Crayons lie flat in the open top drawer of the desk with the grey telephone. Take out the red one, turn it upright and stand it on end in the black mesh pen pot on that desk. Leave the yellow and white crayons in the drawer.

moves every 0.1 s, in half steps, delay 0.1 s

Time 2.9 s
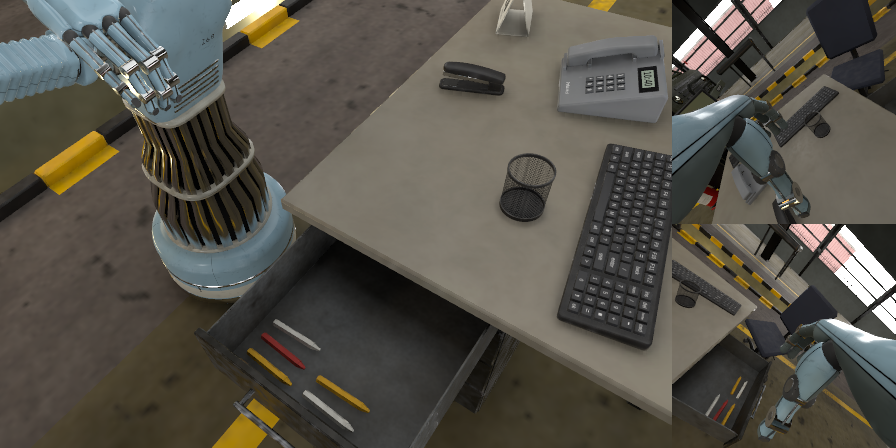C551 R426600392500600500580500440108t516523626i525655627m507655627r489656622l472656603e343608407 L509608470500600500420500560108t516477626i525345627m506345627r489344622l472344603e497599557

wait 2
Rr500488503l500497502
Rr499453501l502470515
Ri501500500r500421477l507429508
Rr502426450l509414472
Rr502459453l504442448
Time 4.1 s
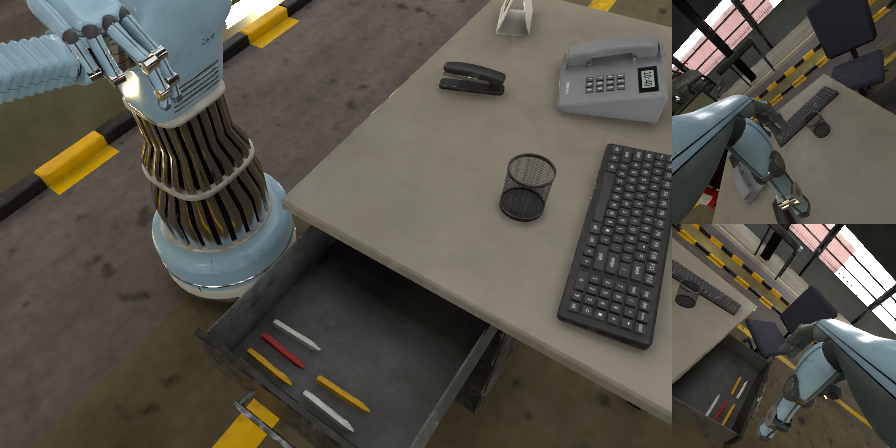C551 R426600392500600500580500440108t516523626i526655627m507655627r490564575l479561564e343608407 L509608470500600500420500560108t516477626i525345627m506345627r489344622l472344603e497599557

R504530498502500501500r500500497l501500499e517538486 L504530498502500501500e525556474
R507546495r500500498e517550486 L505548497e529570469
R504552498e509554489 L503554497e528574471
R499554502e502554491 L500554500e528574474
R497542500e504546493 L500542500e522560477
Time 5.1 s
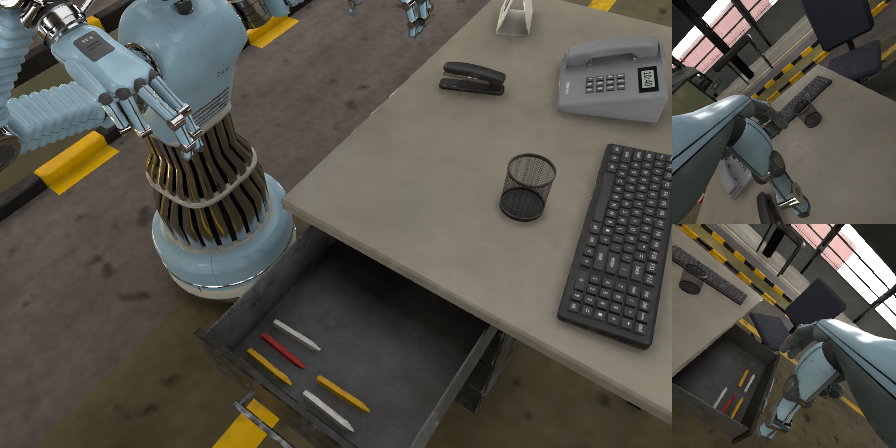C551 R427622391499600501580501440108t516523626i526655627m507655627r490563572l479561563e347630402 L510630469499600500420499560108t516477626i525345627m506345627r489344622l472344603e508628546

R495522503500500500500e533546480 L495520503500500500500e509526489
R493504505498500499500e531534479 L495504506498500499500
R496498505
hold
hold
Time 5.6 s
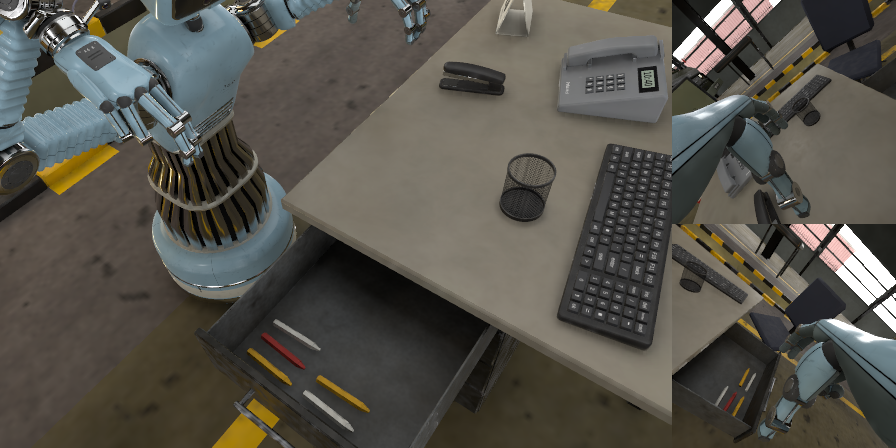C551 R425625392500600500580500440108t516523626i526655627m507655627r490563572l479561563e351638400 L509632471500600499420501560108t516477626i525345627m506345627r489344622l472344603e510634543

R503504497
R501504498t500505500i500494500m500494500
R508514491t500509502i500488500m500488500e489504504
R516524485t500510501i500488500m500488500e500516494
R512520489t500510500i500488500m500488500e509518489
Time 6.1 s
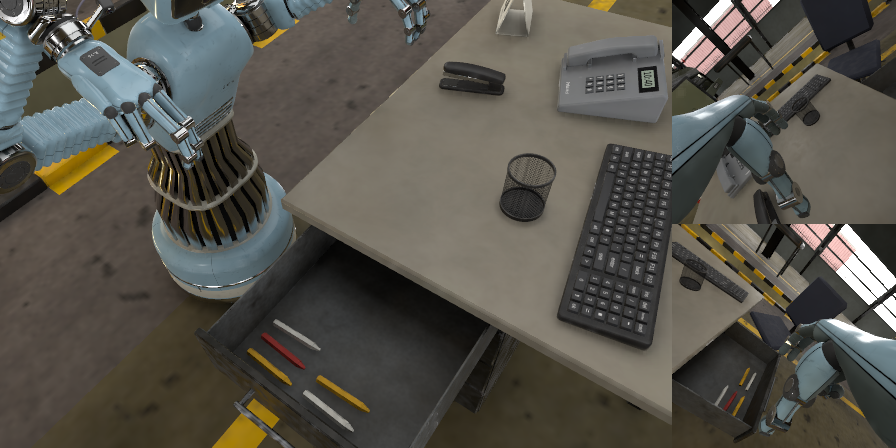C551 R427627390500600500580500440100t516529627i526646627m506646627r490563572l479561563e350638400 L509633470500600500420500560108t516477626i525345627m506345627r489344622l472344603e510634544

Rt500512500i500488500m500488500e504508495
Ri500488500m500488500
Ri500488500m500488500
Rt500505499i500488500m500488500
R500500500t500507500i500488500m500488500
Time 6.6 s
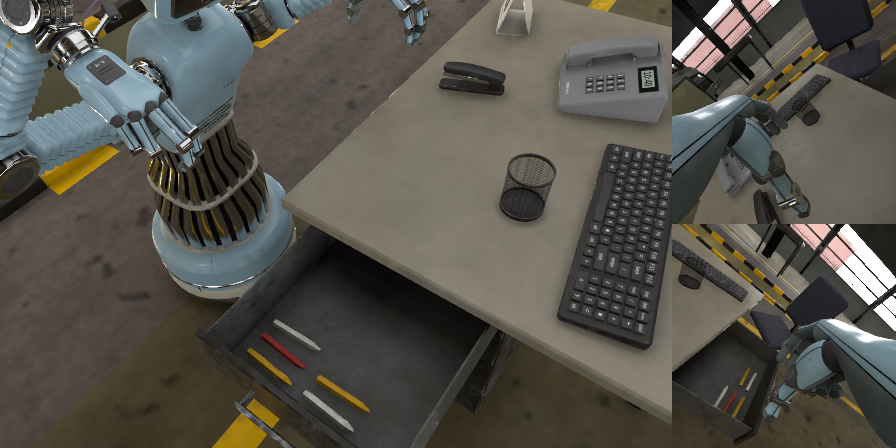C551 R428629389500600500580500440068t516542628i526627627m506627627r490563572l479561563e350640399 L509633470500600500420500560108t516477626i525345627m506345627r489344622l472344603e510634544

R503504497503502500500t500511500i500488500m500488500
R506510492508504499500t500511500i500488500m500488500e505504497
R513516488513506500500t500511499i500488500m500488500e512508492
R520524483517510501500t500511499i500495500m500495500e516508490
R526532482521512500500t500511499i500496500m500495500e520510488
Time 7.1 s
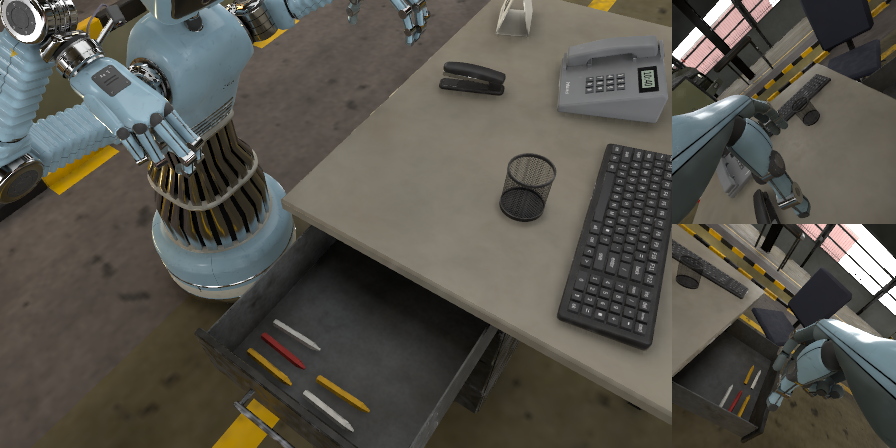C551 R430632387500600508578505437035t516557628i526608627m506608627r490563572l479561563e352641398 L509633470500600500420500560108t516477626i525345627m506345627r489344622l472344603e510634544

R533540480526514501500t500511501i500498500e526516485
R538548477527518502500t500511499e530512486
R542554478527522505500t500507500i499496499m500496499r500500498l501500499e533512486
R547560479529524506500t500499501i500499500m501500500r500500499l501500500e539512486
R551564480529526509500t500502499e543510487
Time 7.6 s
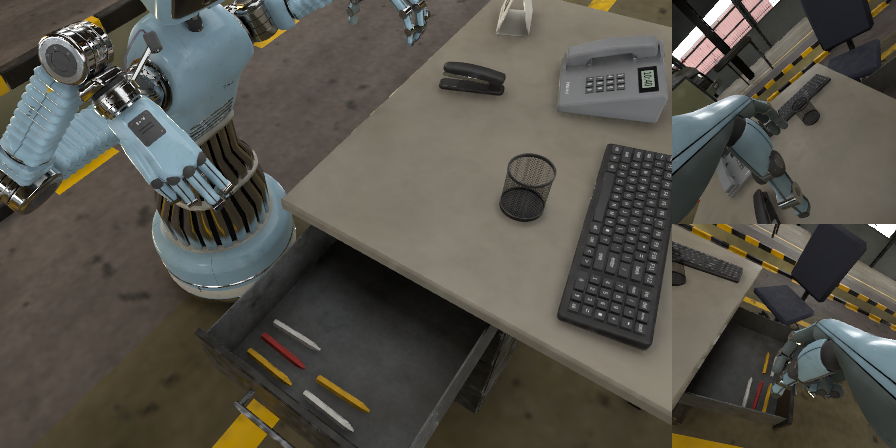C551 R440645383500594533566525429015t516572627i525604627m506603627r491563572l480561562e360644394 L509633470500600500420500560108t516477626i525345627m506345627r489344622l472344603e510634543

R554572483528528513500t500503500i500498500m500499500r500500498l500500499e547504491
R553574487527530515500t500501499i500501500m500501500r500501500l500500501e552504489
R552576489523532517500t500501500i500499500m500499500r500500499l501500500e553502490
R550578490517534520500t500499498i500502500m500501500r500500501l501500501e555496494
R546578492510536522500t500499499e558496497
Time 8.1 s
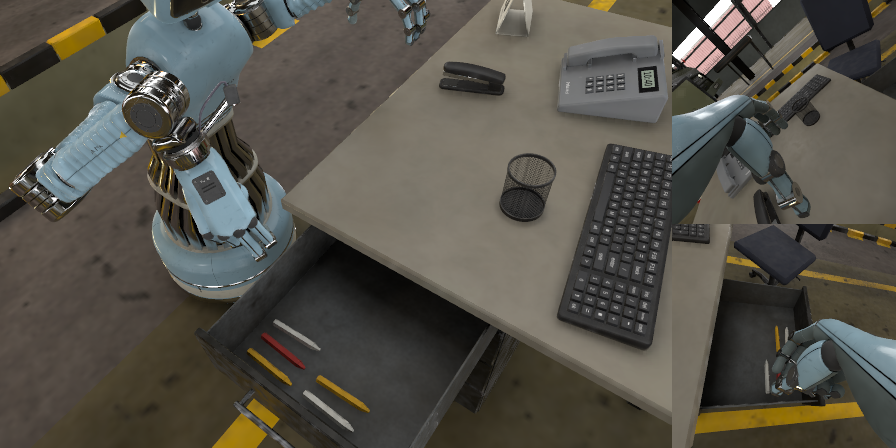C551 R455665380500583556538552423013t516574627i526603627m507604627r491563571l479561562e374646391 L509633470500600500420500560108t516477626i525345627m506345627r489344622l472344603e510633544

R541572493505538522500e557488501
R532566490499540523500e556480506
R526560485495540522500r500500499e556480508
R518554482489540522500e555484510
R510542477482538521500e549478513
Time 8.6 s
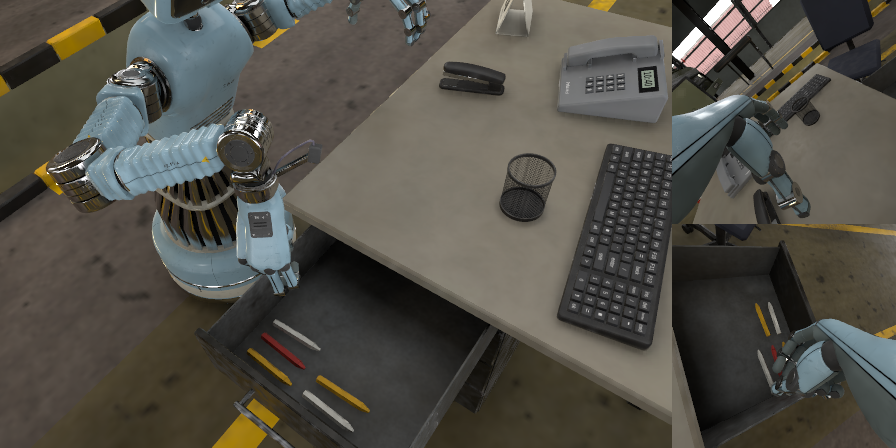C551 R465684376504582557496557418015t516573626i526605627m507605627r491563572l480561562e390642392 L509633470500600500420500560108t516477626i525345627m506345627r489344622l472344603e510634544

R503532471479536519500e547472516
R498518469476536516500e543472518
R492506467473534513500e538474517
R490500465471530512500e533476517
R489492464471526509500
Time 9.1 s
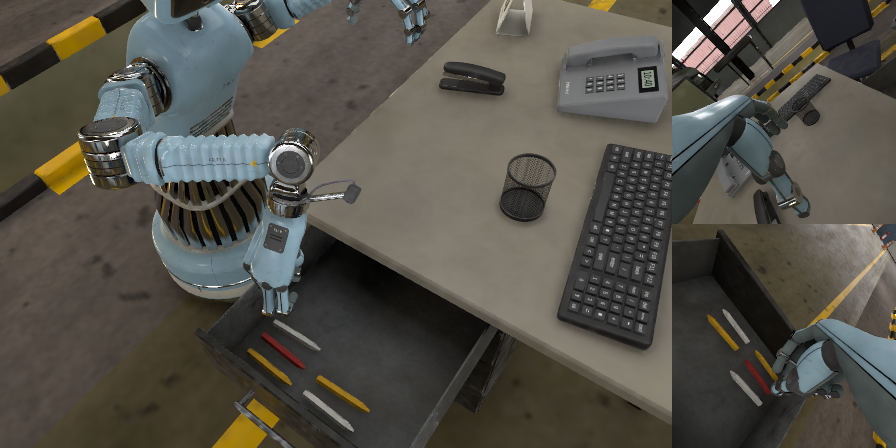C551 R465690366506593536459535416015t516573626i526605627m507605627r491563572l480561562e403636396 L509633470500600500420500560108t516477626i525345627m506345627r489344622l472344603e510634544

R488484468474524506500
R489484470475520505500
R489482472478516505500
R490480481482514503500
R492486488487510502500
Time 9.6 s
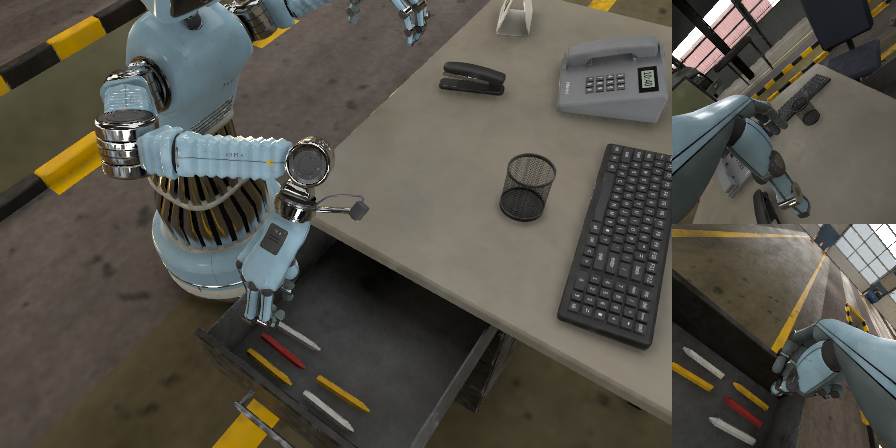C551 R462686357506599512441513421015t516573626i526605627m507605627r491563572l480561562e408634399 L509633470500600500420500560108t516477626i525345627m506345627r489344622l472344603e510634544

R495492493492506501500
R498496496
hold
hold
R499530502
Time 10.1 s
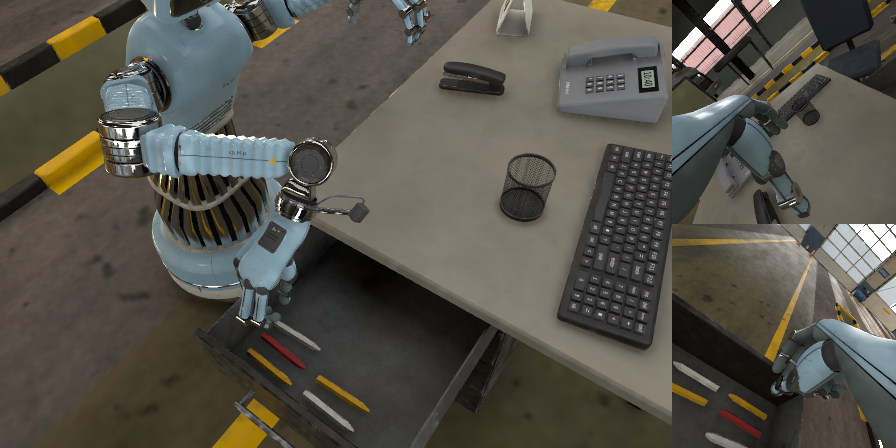C551 R461685355506600506437508423015t516573626i526605627m507605627r491563572l480561562e410634400 L509633470500600500420500560108t516477626i525345627m506345627r489344622l472344603e510633544

R499562502
R499580502
R497586503
R499592502502498501500e505534494
R500598500
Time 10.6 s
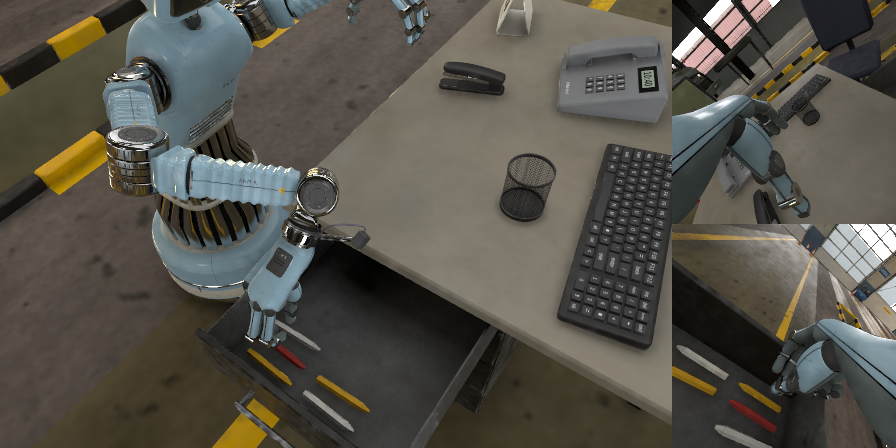C551 R461704355505600507438508422015t516573626i526605627m507605627r491563572l480561562e410641397 L509633470500600500420500560108t516477626i525345627m506345627r489344622l472344603e510633544

R500590503
R499578502
R500558500
R499542502
R499520502
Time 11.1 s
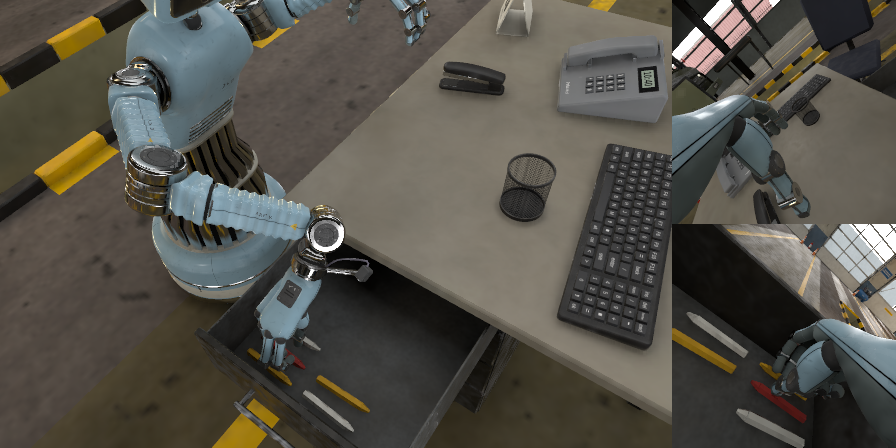C551 R461726355504600507438508422015t516573626i526605627m507605627r491563572l480561562e413652396 L509633470500600500420500560108t516477626i525345627m506345627r489344622l472344603e510633544

R500506500
hold
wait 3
R499496502
hold
hold
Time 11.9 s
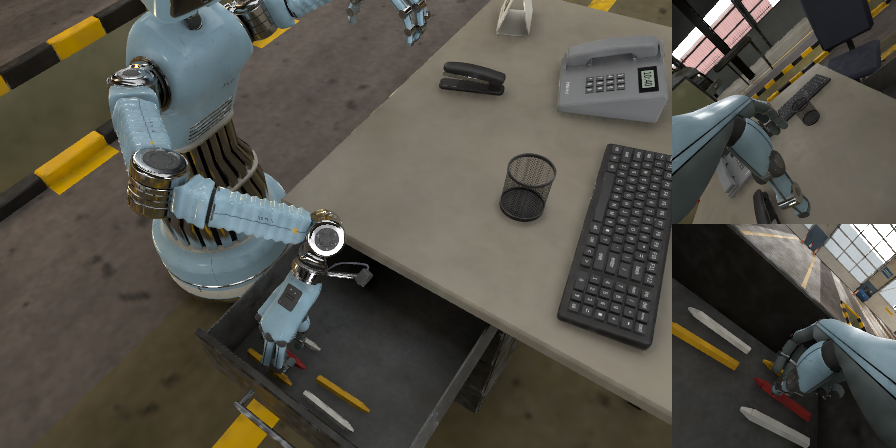C551 R461727356505600507438508422015t516573626i526605627m507605627r491563572l480561562e413653396 L509633470500600500420500560108t516477626i525345627m506345627r489344622l472344603e510633544

hold
R501514498500502497500
R503528497
R503530497
R502522501500498500500e507504504
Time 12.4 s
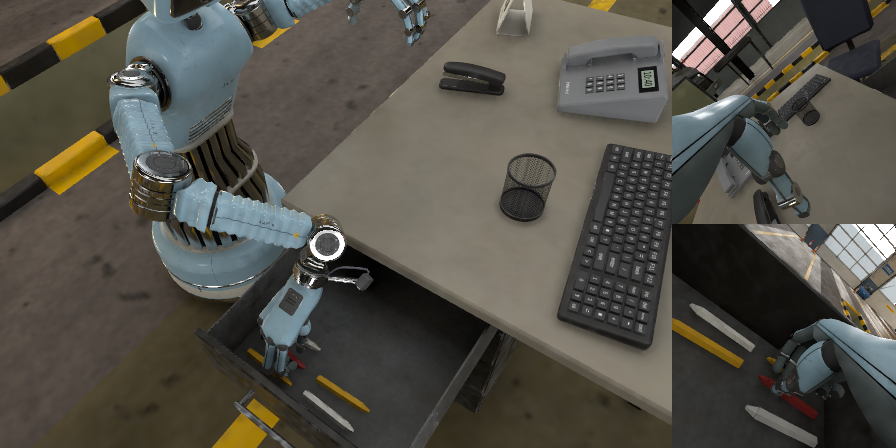C551 R462732355506600507437509422015t516573626i526605627m507605627r491563572l480561562e414656396 L509633470500600500420500560108t516477626i525345627m506345627r489344622l472344603e510634544

R505510507500492500500e502496501
R508504512500486500500
R508508512500484500500
R507510511500486500500
R503506508500492500500
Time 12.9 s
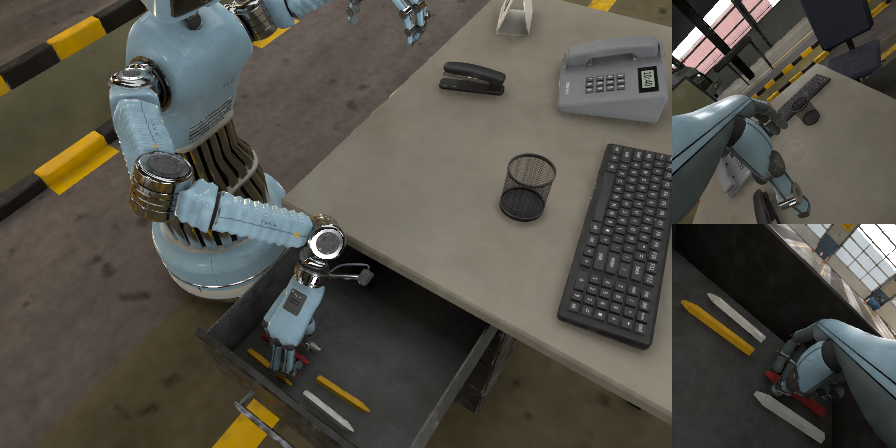C551 R463735357505600508446509416015t516573626i526605627m507605627r491563572l480561562e414655396 L509633470500600500420500560108t516477626i525345627m506345627r489344622l472344603e510633544

hold
R500500500
hold
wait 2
Rt500506500i500495500m500495500
hold
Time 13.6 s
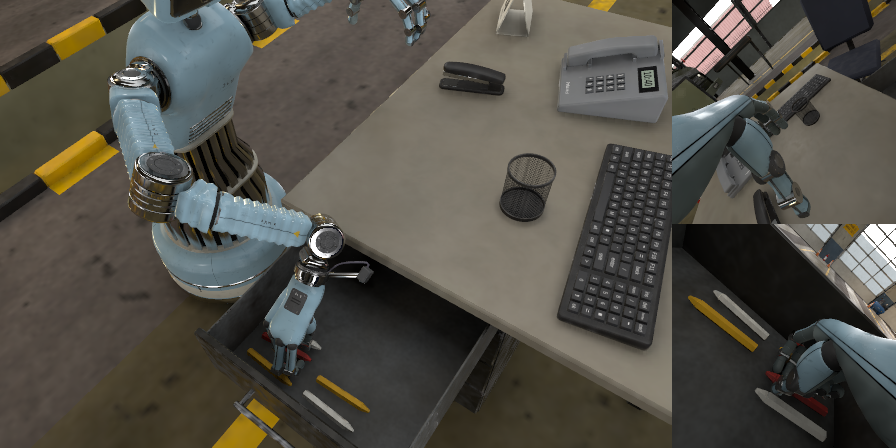C551 R464735358505600508448509415015t516573626i526605627m507605627r491563572l480561562e413656396 L509633470500600500420500560108t516477626i525345627m506345627r489344622l472344603e510633544

Ri500495500m500495500
Rt500496501i499500500m500499500
Rt500498500i499499500m500498499r499500498l500500498
Rr500500496l500500497
R499494502t500501498l501500497
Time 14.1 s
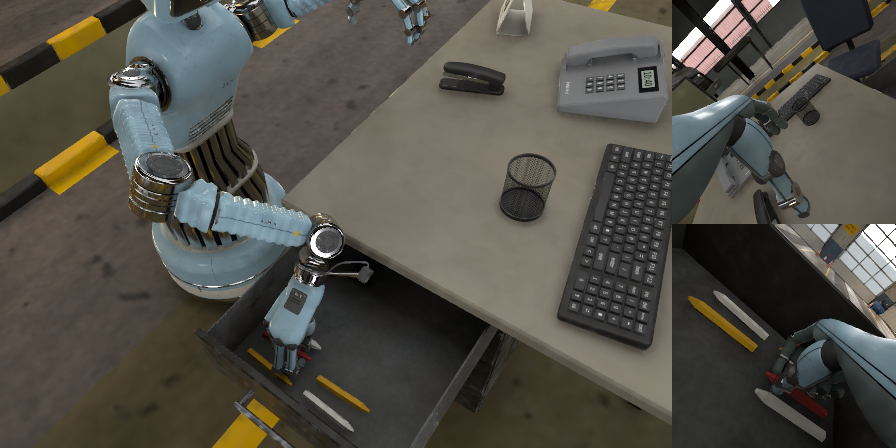C551 R464735358505600508448509415011t516573628i525601627m507601627r491563571l479561562e413655396 L509633470500600500420500560108t516477626i525345627m506345627r489344622l472344603e510633544

R499482502t500504498i500497500m500497500r500500496l501500497
R500468500t500503498i500496499m500496500
R500456500t500503499r499501497l500500498
R499460502t500503499i500497499m499496499r499501497l500500498
R499480502t501504499l501500498
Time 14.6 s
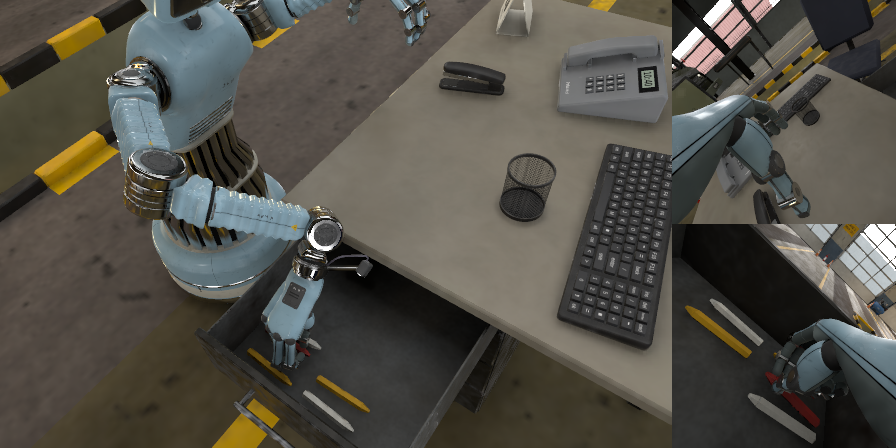C551 R464729358505600508448509415006t516575626i525598627m507599628r491562566l479561557e412652396 L509633470500600500420500560108t516477626i525345627m506345627r489344622l472344603e510633544

R500496500t501505499i500497500m499495499r500501497l501500498
Rt501505498m500495498r500501497l501500498
Rt500505498r500501497l501500498
R502480501t500506498i499496499m500494497r499501497l500500498
R505450504498500499500r499501497l500501498
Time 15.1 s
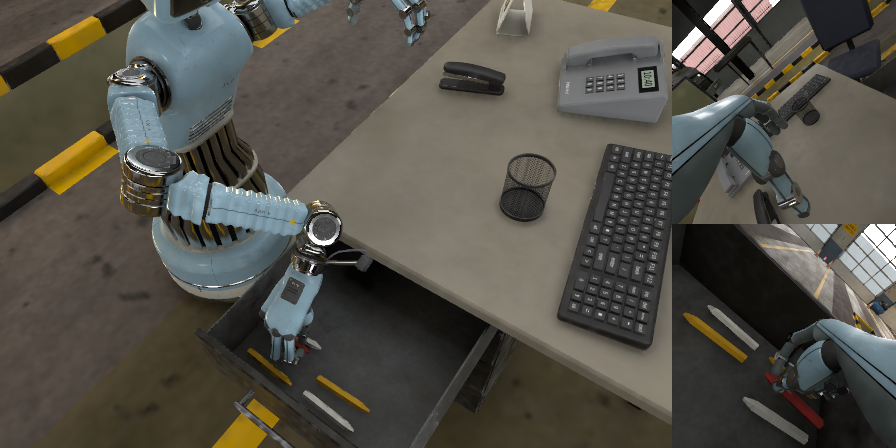C551 R464727358505600508448509415005t516577625i526597627m507599628r491563562l479562554e411651396 L509633470500600500420500560108t516477626i525345627m506345627r489344622l472344603e510633544

R512422508499494492500e483454501
R519406511500486484500
R527400518501482477500t501507498m499493497r500501498l501500498
R534404521502480473500
R540412524502478470500
